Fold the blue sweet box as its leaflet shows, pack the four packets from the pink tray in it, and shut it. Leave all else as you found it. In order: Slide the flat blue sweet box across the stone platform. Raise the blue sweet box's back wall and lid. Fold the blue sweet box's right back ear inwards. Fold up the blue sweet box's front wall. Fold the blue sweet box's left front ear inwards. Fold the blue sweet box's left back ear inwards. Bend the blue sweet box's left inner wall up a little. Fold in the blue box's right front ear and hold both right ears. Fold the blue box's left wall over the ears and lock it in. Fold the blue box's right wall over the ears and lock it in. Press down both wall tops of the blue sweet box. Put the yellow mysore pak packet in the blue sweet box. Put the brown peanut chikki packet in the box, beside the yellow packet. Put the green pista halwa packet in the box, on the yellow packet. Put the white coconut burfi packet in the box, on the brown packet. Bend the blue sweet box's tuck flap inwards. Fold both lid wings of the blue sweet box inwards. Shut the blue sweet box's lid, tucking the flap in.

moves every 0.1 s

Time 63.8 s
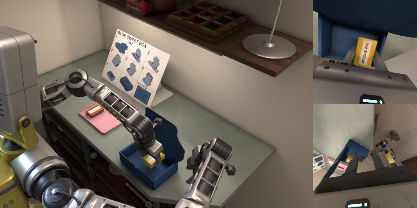C539 R529708409470591529495529405040e509663331 L498726441518597518571500429050e430654469

L504538503
L504535503
L503529503
L502523502
L501512501
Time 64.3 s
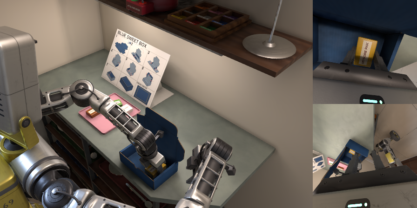C539 R529708409469591529495529405040e509663331 L500743442518597518570500429050e432664467

L500504501501500500511
hold
L500500500500500500500
hold
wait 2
L494473500498500498500
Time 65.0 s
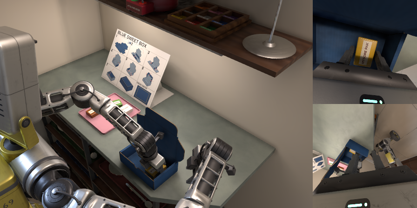C539 R529708409469591529495529405040e509663331 L500744442518597518570500429061e433665467

L486447501496500496509
L479435506494500494500
L473440510491500492500
L468445516490500491500
L464449522489500491500
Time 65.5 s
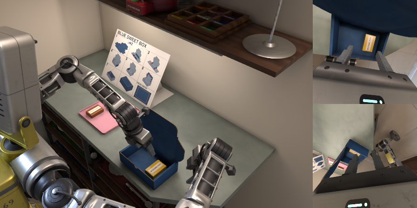C539 R529708409469591529495529405040e509663331 L489715446530595507569483430070e417646486

L460455527490500491500
L458461533491500492500
L456468537492499494500
L454476542493499496500
L453484546496499498500
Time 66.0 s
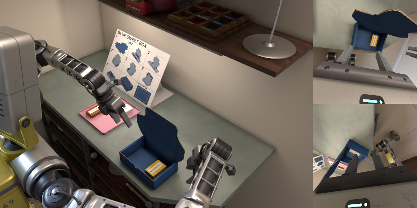C539 R529708409469591529495529405040e509663331 L466695464543590492566463435070e382644507

L454490549498499500500
L455498551501498502500
L457505552503498504500e447514503
L458512553505498506500e455513499
L461516554506498508500e463513498
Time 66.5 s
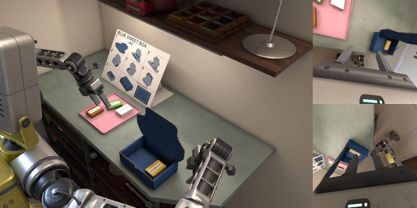C539 R529708409469591529495529405040e509663331 L443695490540592496569467436070e352652511

L463522554508497510500e473514498
L466527553510497511500e480512498
L469532552512497512500e486509498
L472536550513498513500
L476542547513498513500
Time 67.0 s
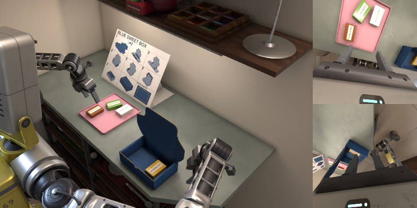C539 R529709409469591529495529405040e509663331 L426710518521597514576493436070e342658510

L482543541512498512500
L490529526508498507500
hold
L500501501
hold
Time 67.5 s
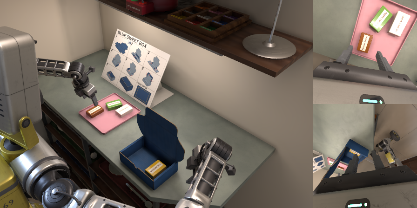C539 R529708409470591529495529405040e509663331 L420722529510596526578509438070e343661511

hold
L501515503500501500500
L503530507500503500500
L503538509
L503536508500502500500
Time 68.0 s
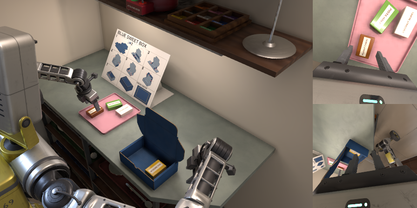C539 R529708409469591529495529405040e509663331 L421734532510596525576509436070e345664512

L503531506
L502525505e508504502
L501514503
L501504501500500500496
hold
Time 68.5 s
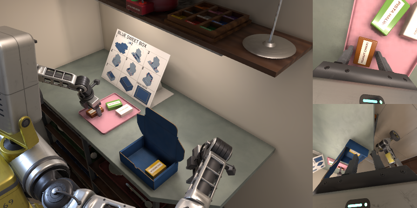C539 R529708409469591529495529405040e509663331 L422743534510596525575509435066e349666513

L500499500500500500496
hold
L500499500500500500496
L500500500
L500500500500500500496
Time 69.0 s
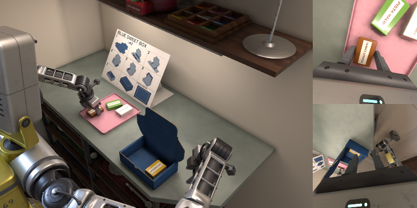C539 R529708409469591529495529405040e509663331 L422743534510596525575509435054e349666513

hold
L500500500500500500496
hold
L500500500500500500496
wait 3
L509478487
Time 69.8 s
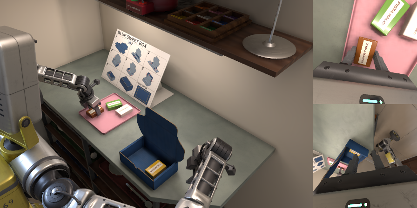C539 R529708409469591529495529405040e509663331 L422742533510596525575509435051e349666513

L518458472499500500500
L528454460499501500500
L533464455498501500500
L536471452497501500500e540482500
L538475450497501500500e544482498
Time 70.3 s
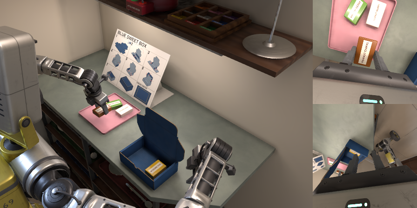C539 R529708409469591529495529404040e509663331 L439722511511597522574507434051e361658514

L539480449498502500500e547484495
L540484448498502500500e551487491
L541486448497501500506e552489487
L542488448497501499500e552492483
L542491448498502499500e551494479
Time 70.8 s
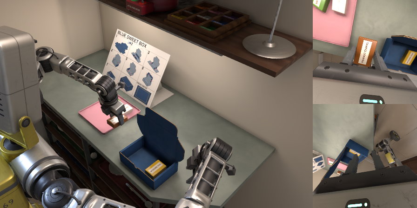C539 R529708409470591529495529404040e509663331 L460714483511598517573504432051e388651508

L541495448498502499500e551496474
L542500448497502500500
L542507449497502500500
L538521456498501499500
L532531466498501499500
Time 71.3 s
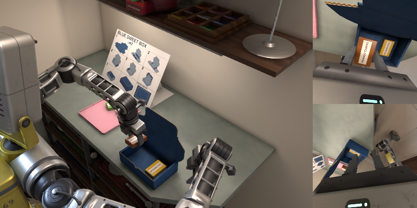C539 R529708409470591529495529405040e509663331 L482719458512598513571501430051e414653492

L518524481
L507510494
hold
hold
hold
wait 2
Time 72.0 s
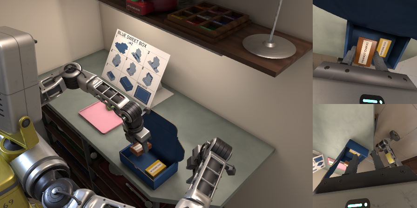C539 R529708409469591529495529405040e509663331 L485724455512599512571500429051e419658488

L500515501
L501530502
L502537503
L502535503
L501530502
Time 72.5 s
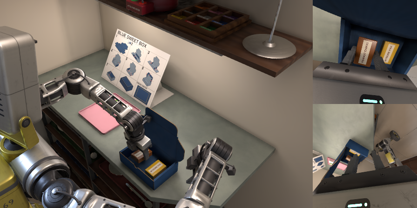C539 R529708409469591529495529405040e509663331 L485737456512599512571500429051e421665488

L501522501
L501512501
L501504501500500499511
hold
hold
